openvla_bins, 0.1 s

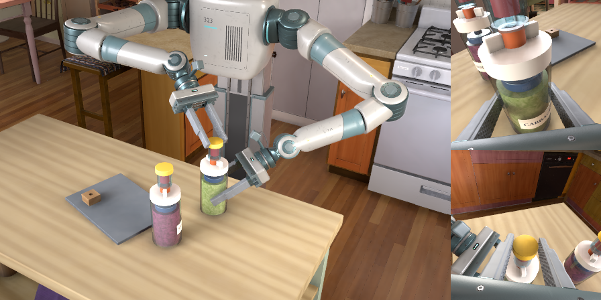R -29 -27 1325, 43 84 -32, -84 25 -48, 44. L -42 123 1411, -85 52 -1, -31 -49 82, 79. Base. Camera 887, 3 -86 -51

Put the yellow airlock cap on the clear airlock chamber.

128 129 128 128 128 128 67 128 128 128 128 128 128 151 128 128 128
